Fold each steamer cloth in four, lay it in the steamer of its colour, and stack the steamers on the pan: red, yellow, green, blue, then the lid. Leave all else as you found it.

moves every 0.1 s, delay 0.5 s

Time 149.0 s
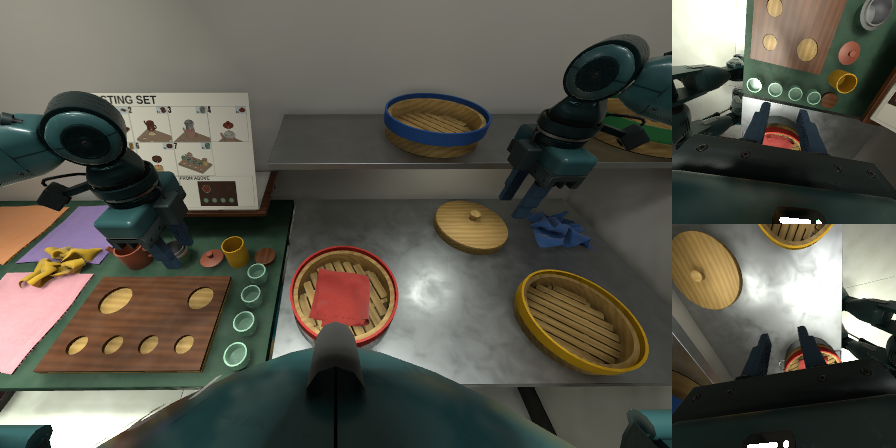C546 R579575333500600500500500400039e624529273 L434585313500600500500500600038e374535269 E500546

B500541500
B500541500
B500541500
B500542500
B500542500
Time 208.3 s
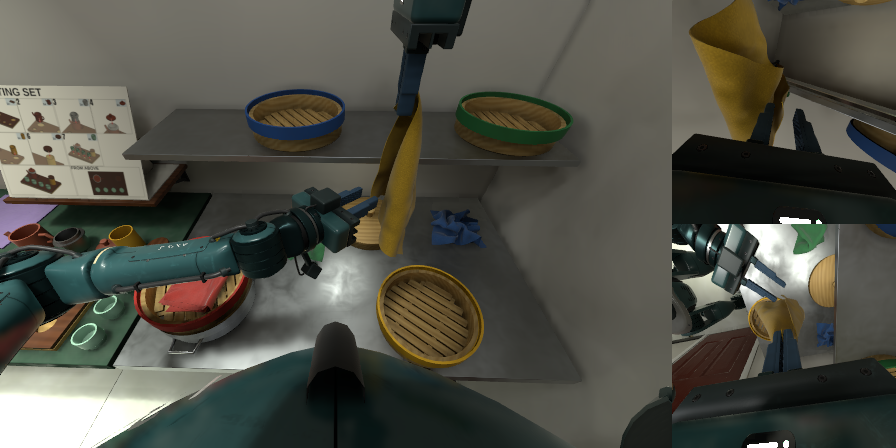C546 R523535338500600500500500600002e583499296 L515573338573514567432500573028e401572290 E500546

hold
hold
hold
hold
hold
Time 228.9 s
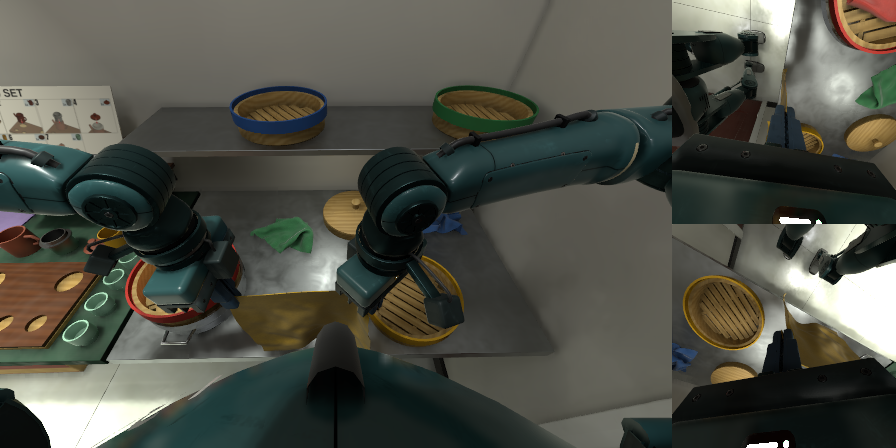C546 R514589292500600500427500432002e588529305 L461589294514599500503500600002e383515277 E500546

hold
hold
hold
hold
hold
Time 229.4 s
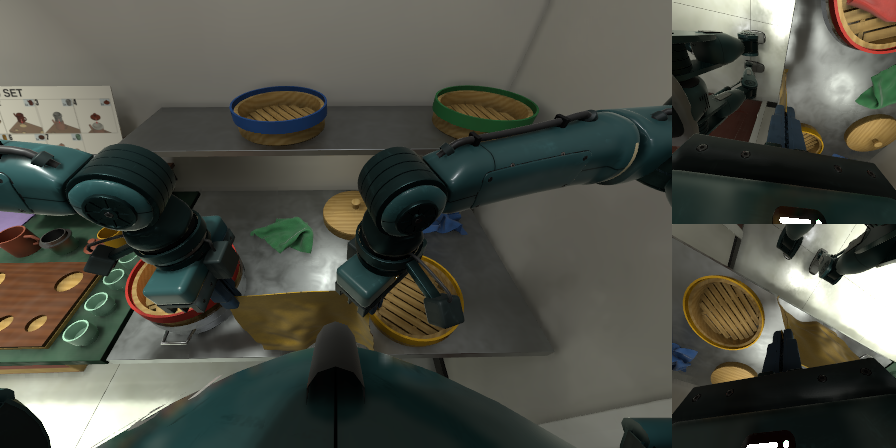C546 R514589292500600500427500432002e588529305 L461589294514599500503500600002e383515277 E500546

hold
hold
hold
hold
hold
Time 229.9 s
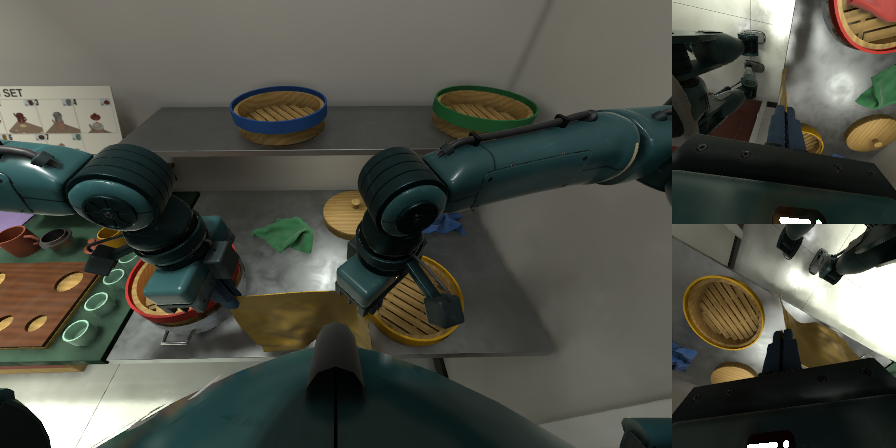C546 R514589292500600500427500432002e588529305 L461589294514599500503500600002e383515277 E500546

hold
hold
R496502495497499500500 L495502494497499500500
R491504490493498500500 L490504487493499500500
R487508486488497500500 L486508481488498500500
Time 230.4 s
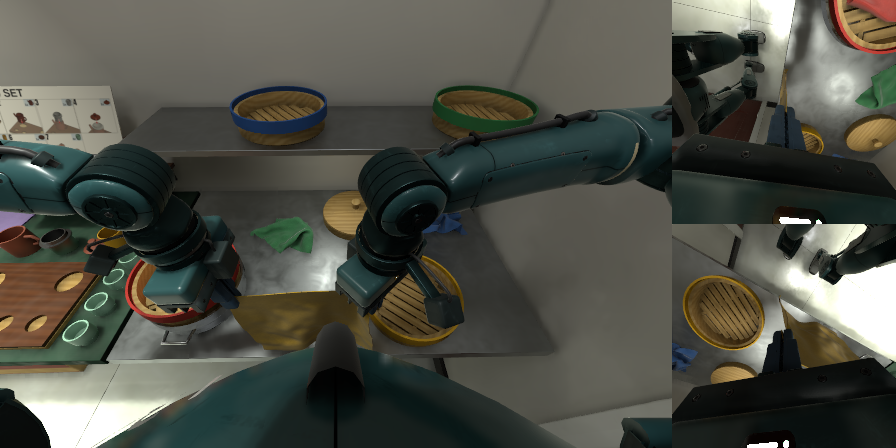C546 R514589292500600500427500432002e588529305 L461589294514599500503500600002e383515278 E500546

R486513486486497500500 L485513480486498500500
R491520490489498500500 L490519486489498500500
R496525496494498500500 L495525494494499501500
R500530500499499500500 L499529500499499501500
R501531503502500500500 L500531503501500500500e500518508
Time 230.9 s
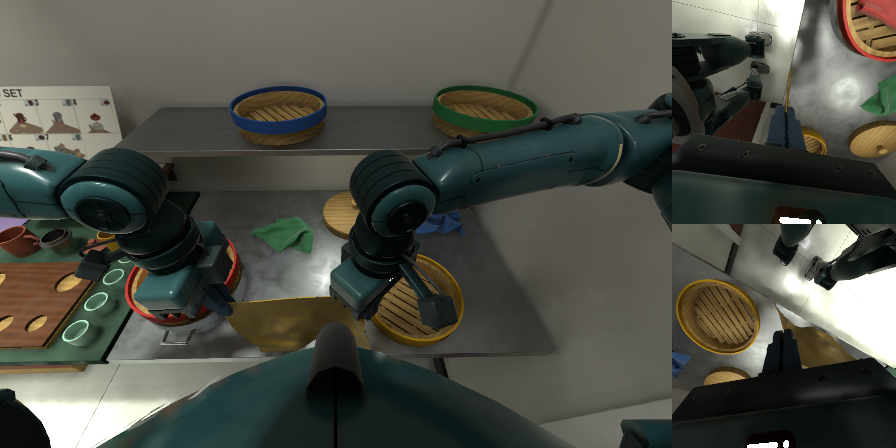C546 R511590289500600494428496431002e586530306 L459590290514599494502506600002e381516276 E500546

R501524507504500500500 L500523508504500500500
R500514513505500500500 L499514513505500500500
R500508523506500501500 L500507523506500500500
R501505532506500501500 L500504532507500500500
R501504537506500500500 L500503537507500500500
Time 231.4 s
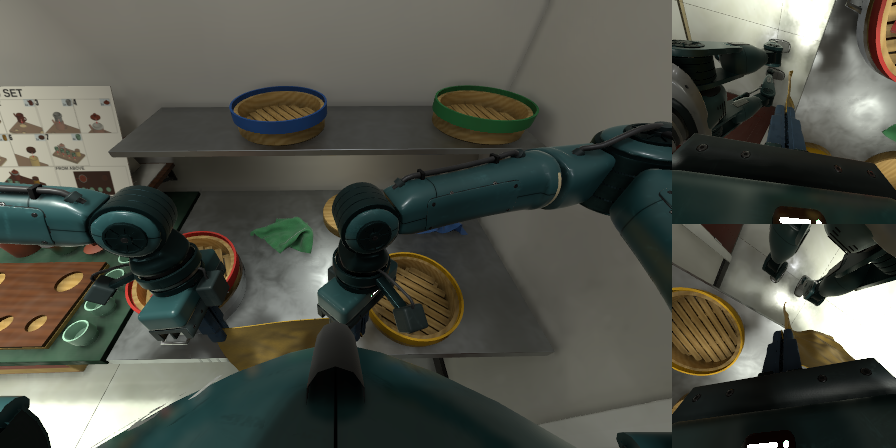C546 R508602286501598481430487430002e582539308 L455602285514597482499519598002e379523276 E500546

R501504537506500500500 L499504537506500500500
R500505534505500500500e498495501 L499505535505500500500
R501506533504500500500e498498501 L500506533e510499512
R501507531503500500500e499501500 L500506531503500500500
R501508530503500500500 L500507531503500500500
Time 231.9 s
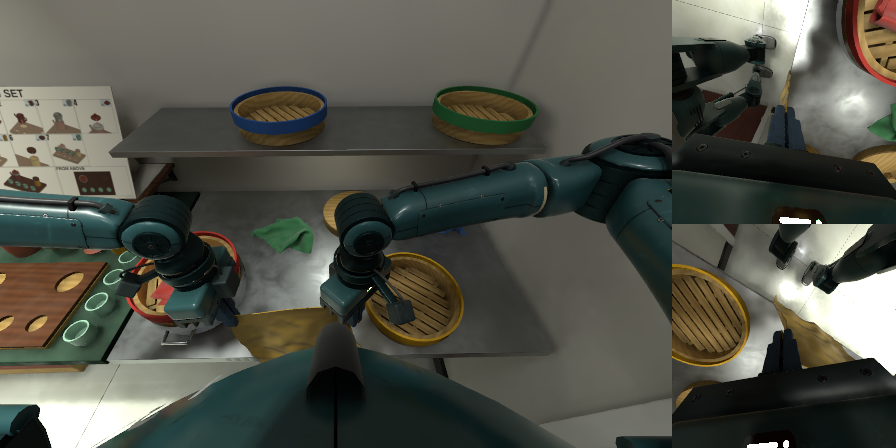C546 R508608297500599490430493429002e582542308 L455608296514599491499509600002e380527279 E500546

R500511529503500500500 L499510530503500500500
R500511530 L499510530
R501511529502500500500 L499510529502500500500
R501511528 L500511529
R500513528 L499512528
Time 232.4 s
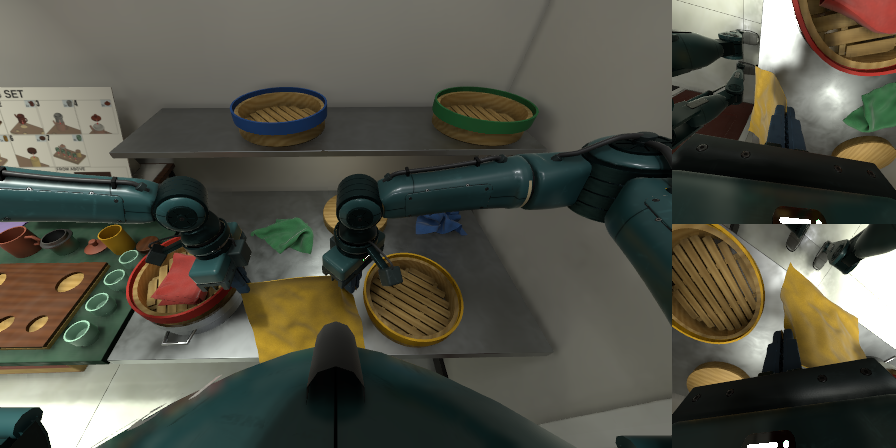C546 R508611312500600497430498428002e582542308 L455611312514599497499504600002e385528284 E500546

R500514528 L499513528
R501515527 L499514528
R501515527 L500515527
R501516526 L500516526
R501516526 L499516526
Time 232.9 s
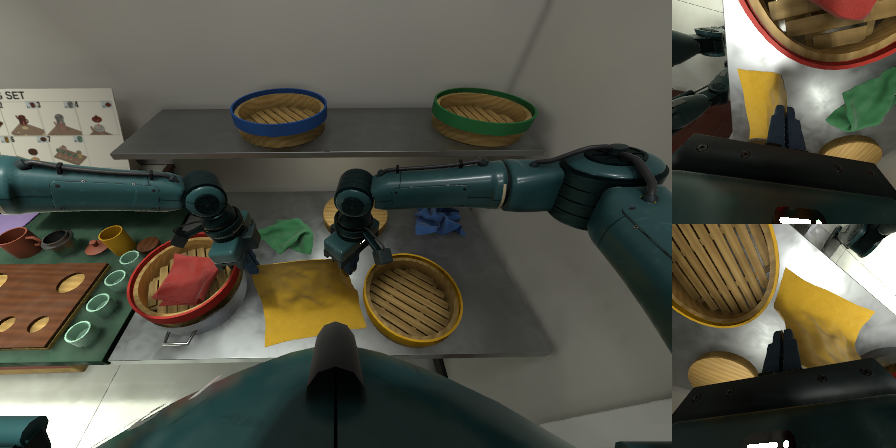C546 R508617327500600500430500428002e579545309 L455617327514599500499500600002e390531290 E500546

R501517526 L499516527
R501517526 L499517526
R501518526 L499518526e518513511
R501518524e480509502 L499517524e517512511
R501515519 L499514520
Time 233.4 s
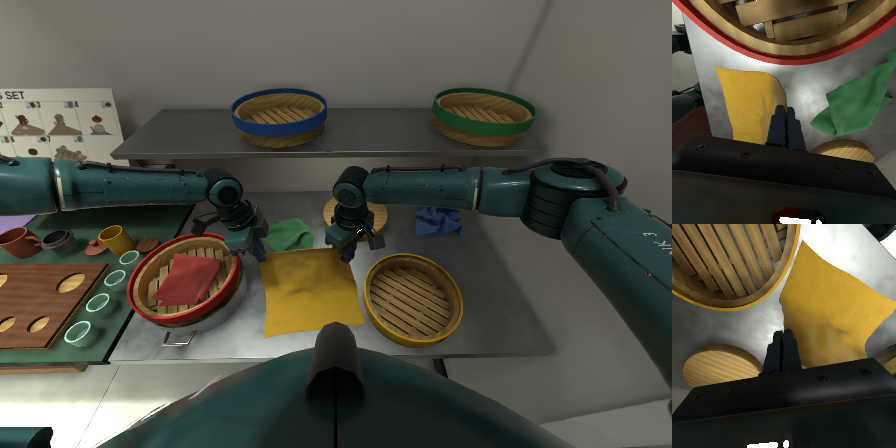C546 R507626342500600500430500428002e573550309 L455626342514599499499501600002e396537296 E500546

R501510515 L499510515
R501507507 L499506508
hold
R501500501
hold
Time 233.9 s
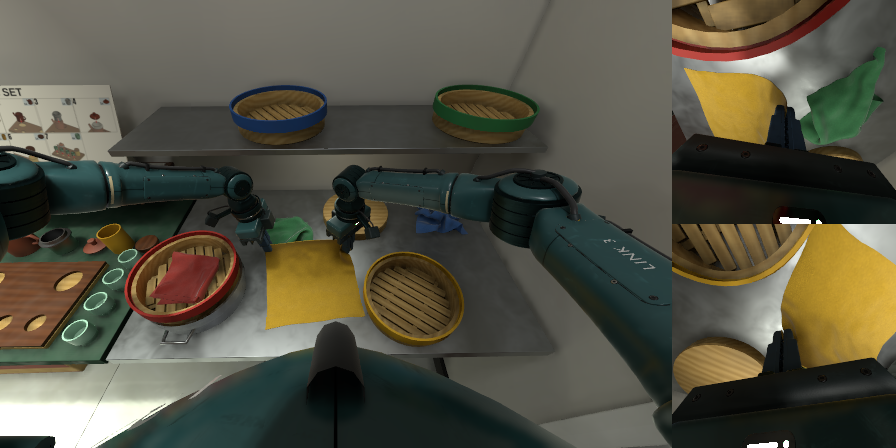C546 R507632354500600500430499428002e564555310 L455632354514599500499500600002e405543302 E500546

L498499500
R501499499500500499500 L498496497501499500500
R500498497500499499500 L498493493502498500500
R500497493500498500500 L498490489503498500500
R501496491500498500500 L499488485504497500500
R502496490500498499500 L499488483504496500500
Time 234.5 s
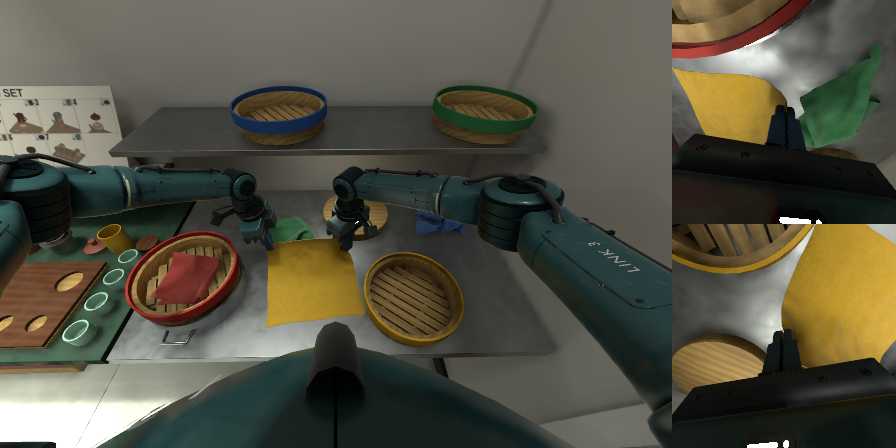C546 R507635358500600500430500428002e561556310 L455635358514599500499500600002e409546303 E500546

R501496489500497499500 L499489482504496500500
R501497488500497500500 L499490481504496501500
R502496487500497500500 L500492480505496501500e488484491
R502496486500497500500 L500492481506495501500
R502497486500496500500 L500493480505495500500
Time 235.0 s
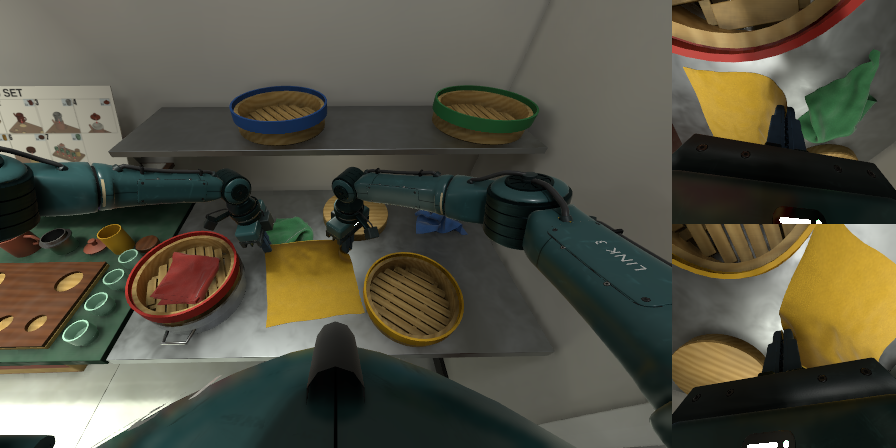C546 R507634355500600500432500427002e562556310 L454631352514599505495495600002e403542301 E500546

R501499485500497500500 L501496480505496500500
R502500485500498500500 L501499481506497501500e490502492
R502502484 L501503482506497502500e490510492
R502505483499499500500 L501507483506498502500
R503509483e506501499 L501511484506499501500
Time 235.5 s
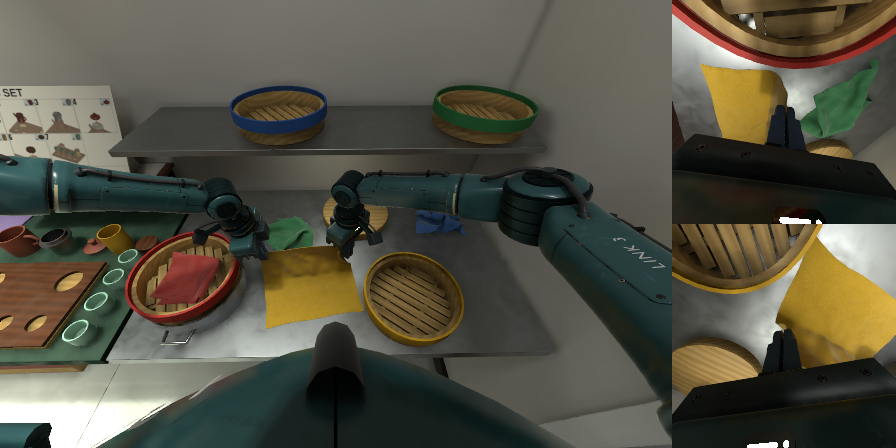C546 R507632348500600500437501423002e567554310 L455627343512598515488487598002e397535297 E500546

R504511483 L501512484506499501500
R503512482 L502515484506499501500
R503513483 L502516484506499502500
R503512484 L502515484506499502500
R503512483 L502515485507499502500
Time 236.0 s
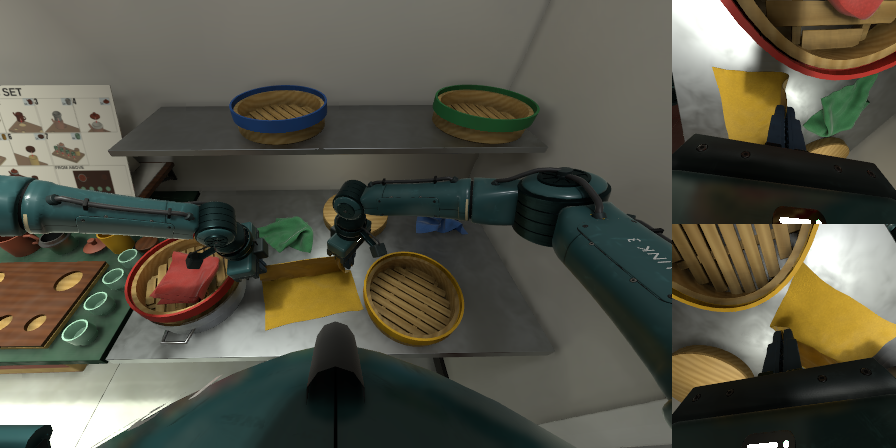C546 R508633340500600500439500421002e572553309 L456628334509596525484476596002e392537293 E500546

R503512483 L501514485506499502500
R503512484 L502514485506499502500
R502512485 L502514486506499502500
R502513485 L502515486506499502500
R502513485 L502514487506499502500
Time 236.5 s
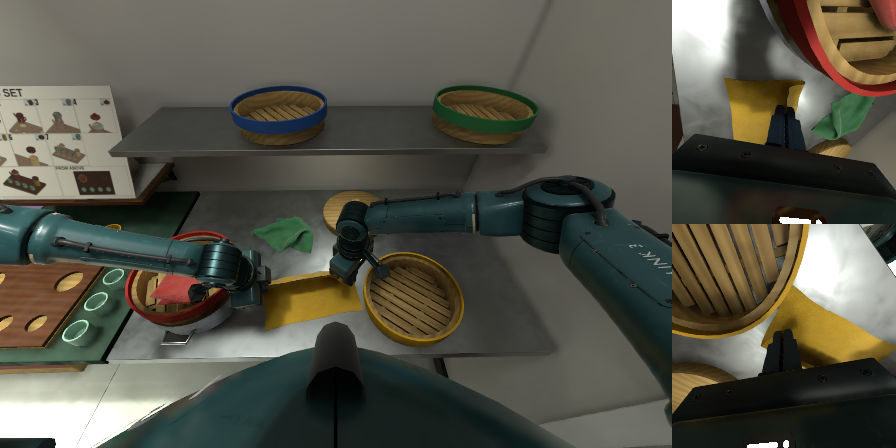C546 R509639332500600500439500421002e574556308 L457636325507593536484466593002e391544292 E500546

R502513486 L502514487505500502500
R502511488 L502512489504500501500
R501508491 L501509492504500501500
R501504496 L500505496
hold
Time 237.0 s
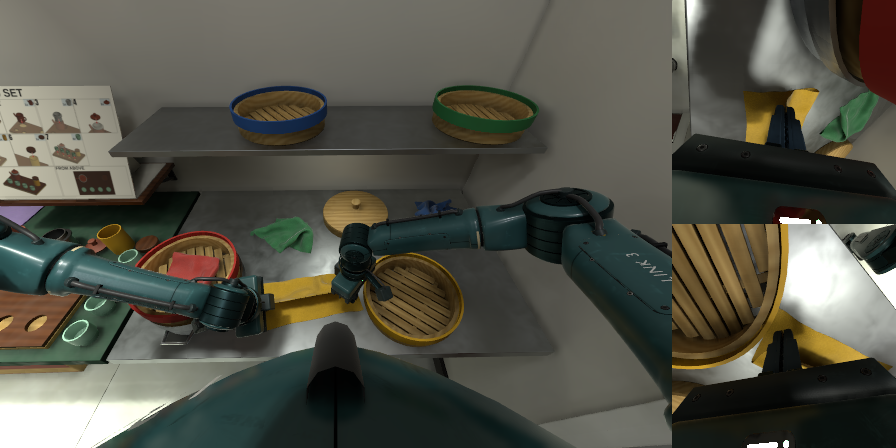C546 R510645324501600500439500421002e576559307 L458643319503589545484456589002e392553291 E500546

R500500500
hold
R500500500500500500522 L500500500500500500518
R500499500 L500500499
L501500498
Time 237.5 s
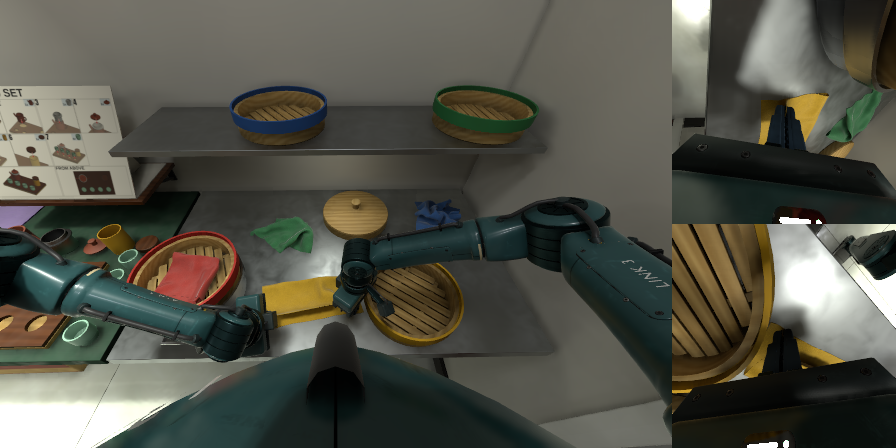C546 R511650319500600500439500421002e577562305 L458648314501586551484450585002e394560291 E500546

R500499500
hold
hold
hold
R500494499e500493502 L500499495
R501487498 L501497489
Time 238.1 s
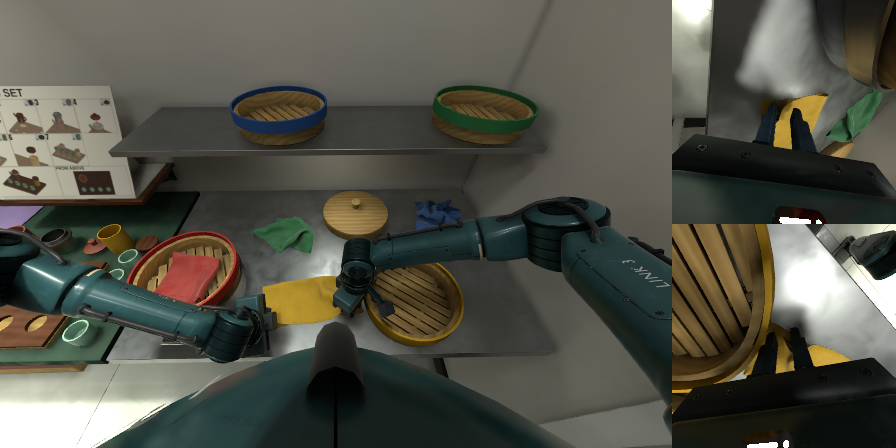C546 R511650319500600500439500421024e577562305 L459648313501586551484450585020e394561291 E500546

R502480498 L501493485
R502476498500499500506 L502490484500499500506
R502475501500494500500 L502488486498494498500
R502476504500488500511 L502487488495489496508
R502478508500485500500 L501485491494487494500
R502479511500484500506 L502483493494487494506
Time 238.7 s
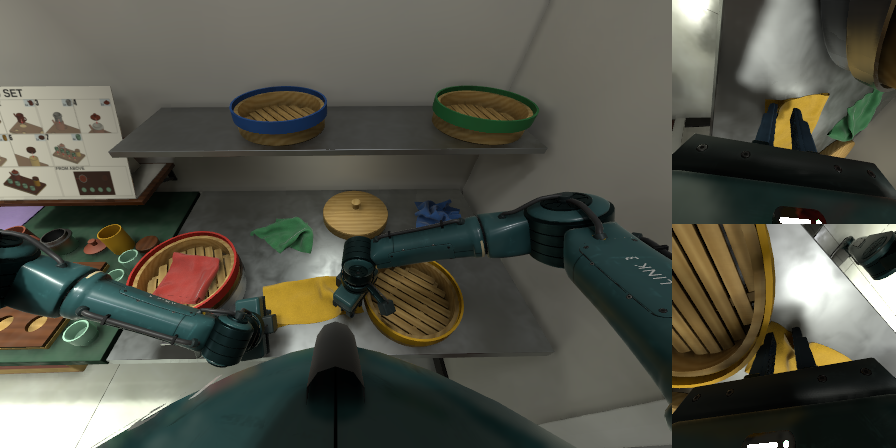C546 R511647319500600500439500421024e578560306 L459648311501586551484450585020e394561290 E500546

R502481514500484500500 L502483494494487494500
R501483516500484500505 L502484495494486494504
R500487515500484500500 L501486497495486494500
R500489514499484500500 L502488498495487494503
R500491514499484500500 L501489499496488495500
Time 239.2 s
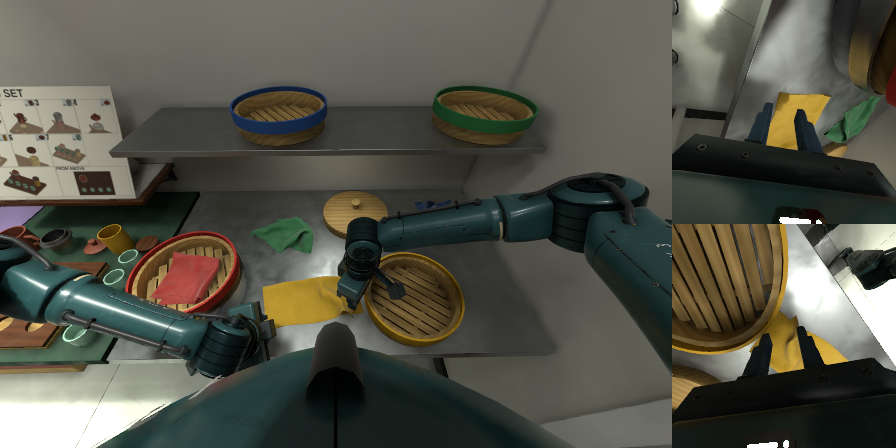C546 R512635320500600500451500413036e581553307 L460641304499589546471456585032e392561289 E500546

R500492514499484500504e497492502 L501489499497489496503
R499493514499484500500 L501490500497489497500
R499493515498484500500 L502491500497489496503
R499494515498484501500 L502491500498489496500
R500495516498484501504 L501492500498488496503
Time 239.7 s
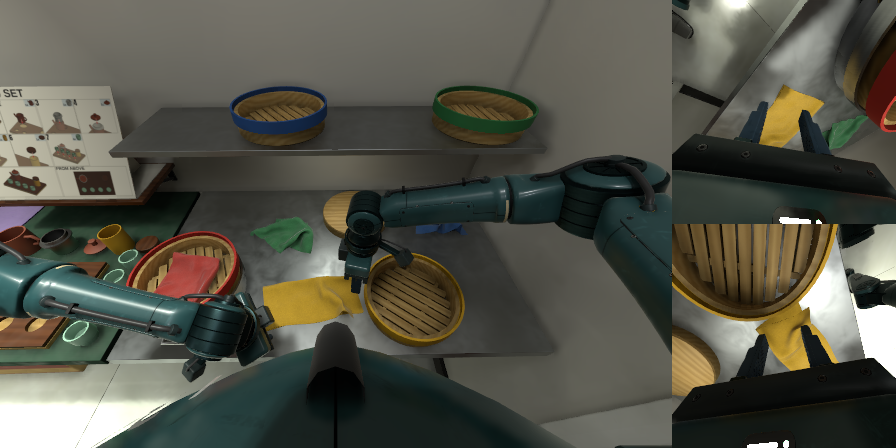C546 R513627327500600500478500402047e581548307 L461633302499593537447468579045e390559287 E500546

R500496516499484500500 L501492500497488496500
R499496517499484500500 L501493500497489496503
R498497518499484501500 L500494500497489497500e500496501
R498498517498485501503 L501495501497489497500
R499499514499487500500 L501496501498491497500
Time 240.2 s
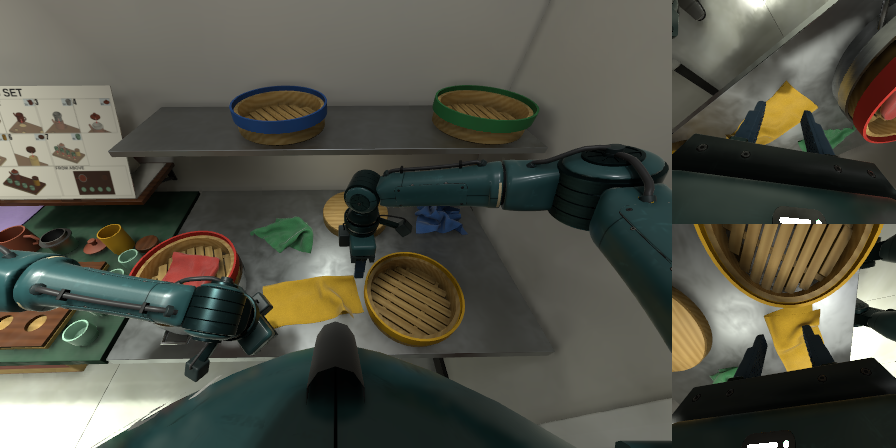C546 R512623335500600497507497400051e579545309 L461628302499595532430476567051e389558287 E500546

R499500510499490500500 L500498501499494497500
R499499506
L500500500500499500500
R500500500
hold
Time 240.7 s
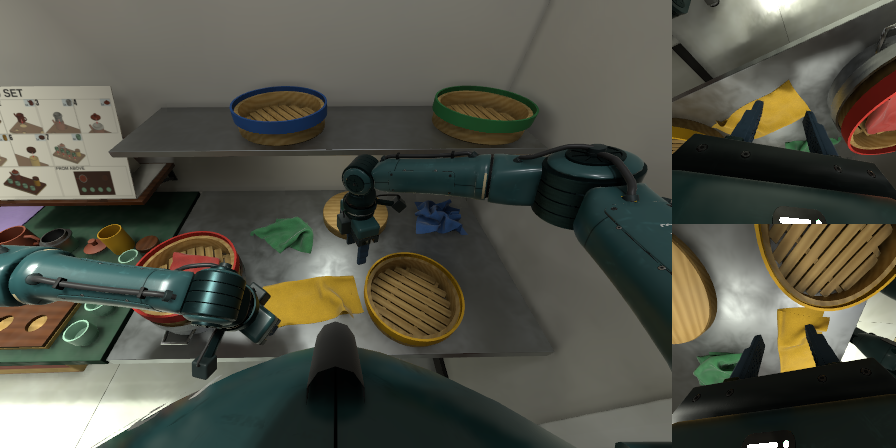C546 R512621344500600494535494406058e574546310 L462624302499596527416484552057e389557287 E500546

R500500500500499500500 L500500500500499500500
R497500500500497500500 L503500501499498499500
R494501500499493501500 L506500502499496499500
R490502499499489501500 L509501502499493499500
R487502499498485502500 L511501503499490498503
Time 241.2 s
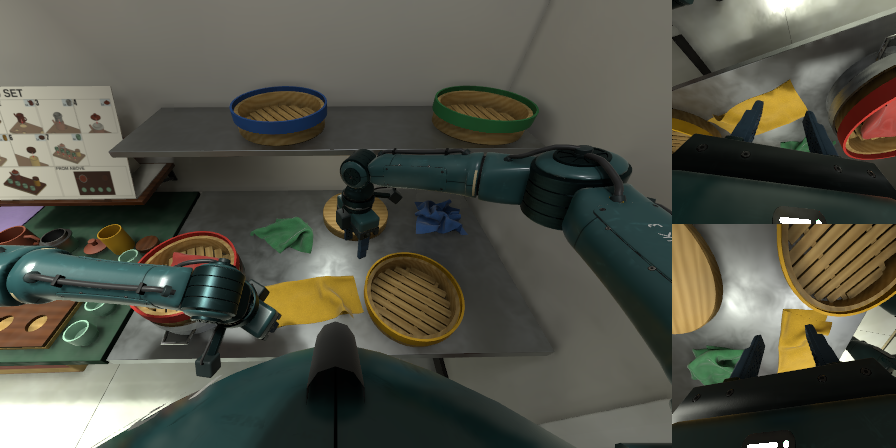C546 R511621347500600493543493410058e572547310 L462624302499597526413487547057e388557286 E500546

R486502499498484502500 L512502504499489498500
R486504500498484502500 L512503504499490498500
R486505499498484502500e485502501 L512504504499490498500
R487506499498484502503 L511504505499489498500
R486506499498484502500 L512505505499489498500
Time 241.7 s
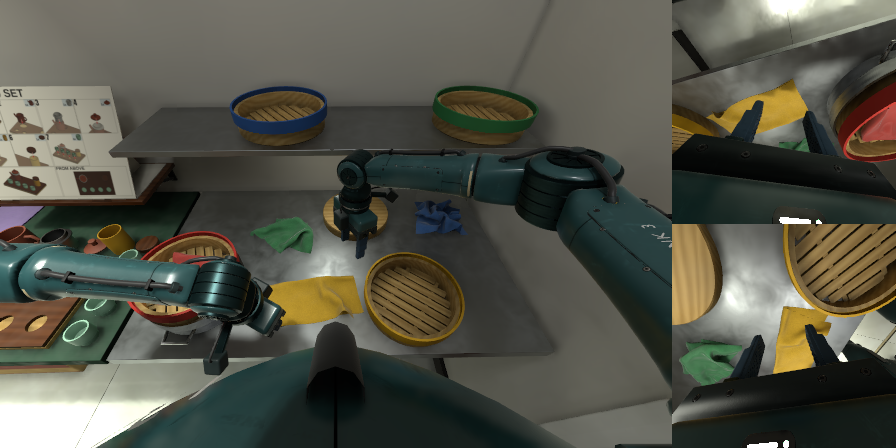C546 R509621346500600492551493414058e570547310 L464624303499597525410488542057e391558288 E500546

R487507499498484502500 L512505505499490498500
R487507499498484502500 L511506505499490498500
R487508499498483502500 L511506505499490498500
R487508499498484502500 L510507505499490498500e511505505
R487509499498484502500 L511508505499489498500
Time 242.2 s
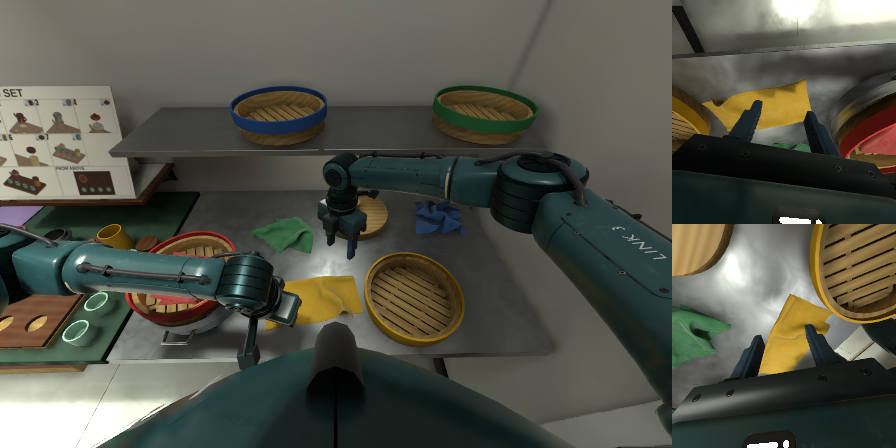C546 R502623346499599488574493433058e562549311 L470626305498597523403492524060e397562292 E500546

R488510498498484502500 L510508506499489498500
R488511497499484502500 L510508506499490498500
R488512496499483502500 L510509506499492498500
R488515495499483502500 L511510506499493499500
R488517494499484502500 L510514506499495499500
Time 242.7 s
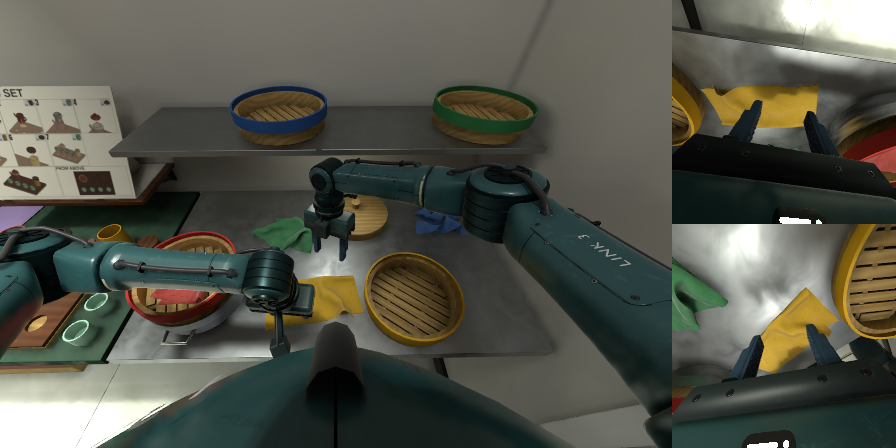C546 R495627346500599484591493458061e553553310 L476629308497598520400496506060e403566295 E500546

R488519493499484502500 L510517507499496499500
R488520493499484502500 L510520507499496499500
R488521492499484502500 L509520507499496499500
R491518493499487501500 L507517505499497499500
R493513495500491501500 L505513504499498499500
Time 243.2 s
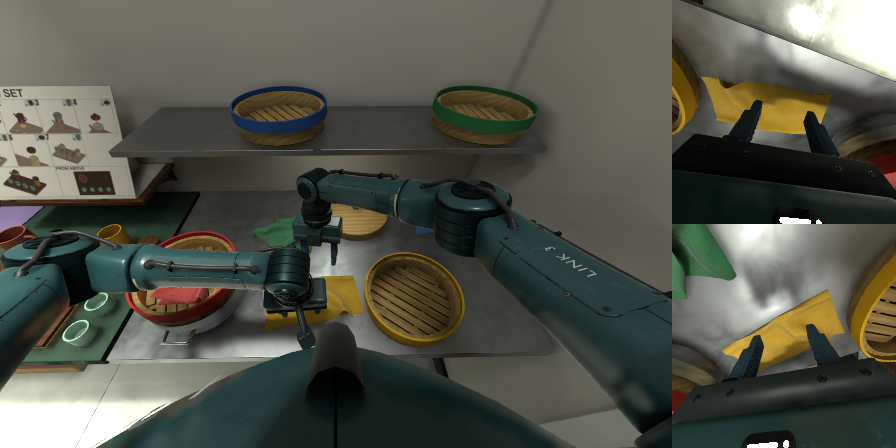C546 R489633344501598481599496487061e544558308 L481634311496598518401498489060e409570296 E500546

R496506498500495501500 L503507502
R499502500
hold
hold
R500503499 L500503501
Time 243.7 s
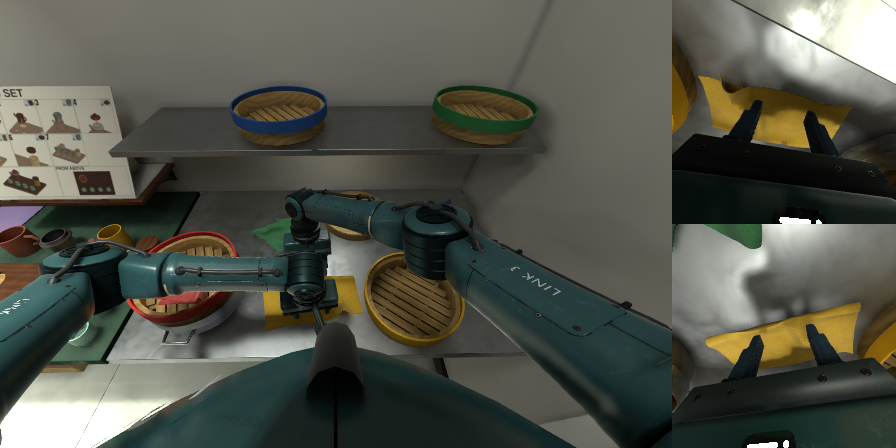C546 R483643340504598480599499514061e533564303 L486643314497599515402499482060e414576296 E500546

R500506499 L500506502499500500500
R500510498 L501510503
R499511497501501499500 L501511503498500499500
R500510497 L501511502e503501501
R500508498501500500497 L501508502
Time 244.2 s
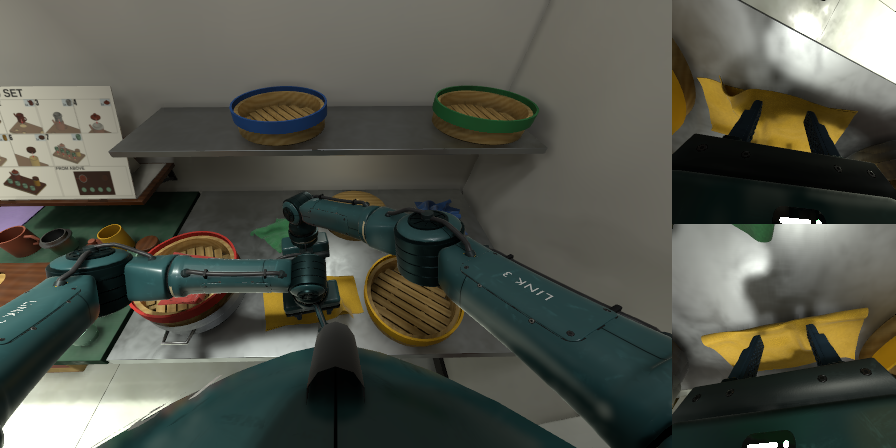C546 R482645339504598480598500519061e532565302 L487645315497599515402500481060e415577296 E500546

R500505499500500500496
R500502500500500500500 L501501500499500500500
R500500500500500500503
hold
hold
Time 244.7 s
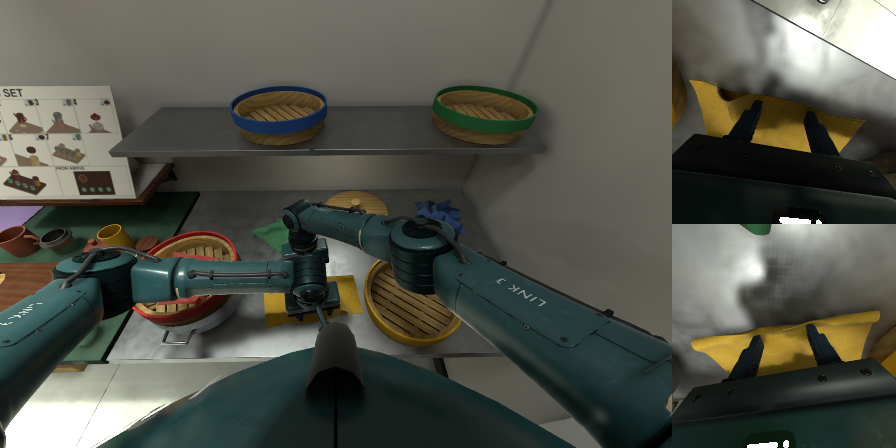C546 R482650338504598481598499518061e530568301 L487650316498599513402500481060e416578295 E500546

hold
hold
hold
R500501500 L500502500
R500503499 L500503501
R500504499 L500503500
